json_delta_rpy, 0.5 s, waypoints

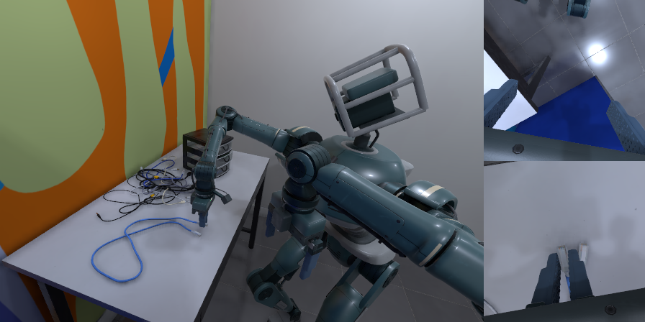R 418 -236 44, 1 0 -100, 64 77 0, 12. L 368 124 241, 0 0 -100, 0 100 0, 110. Camera 658 380 618, -47 -77 -43, -87 47 10

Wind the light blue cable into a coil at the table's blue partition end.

{"right": {"position": {"x": -87.0, "y": -60.4, "z": -0.3}, "rotation": {"roll": 0.2, "pitch": 0.6, "yaw": 65.1}, "grip": 0.00}, "left": {"position": {"x": -0.1, "y": 0.2, "z": -0.3}}}
